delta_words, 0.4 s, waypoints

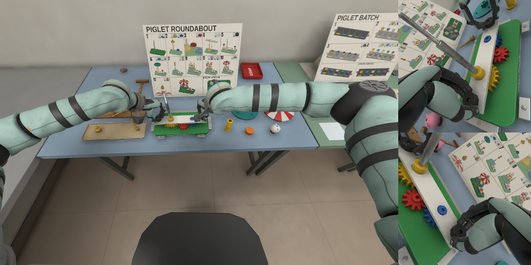R 17 461 379, 1 100 -1, -36 1 93, 21, tips 14 23 104, 20 56 105, 5 57 105. L -173 461 372, -1 100 -2, -62 -2 -78, 22, tips 12 -22 104, 20 -56 105, 5 -57 105. Base. Head 1 46. Camera 517, 0 84 54, 100 0 0

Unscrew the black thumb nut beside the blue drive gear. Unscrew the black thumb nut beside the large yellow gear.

R right 1 up 1 away 1 ccw 48 close 16t500511497i499494499m500492497 L up 1 away 2 tipaway 1 ccw 48 close 17t502486496i499508498m499508497 B500500500
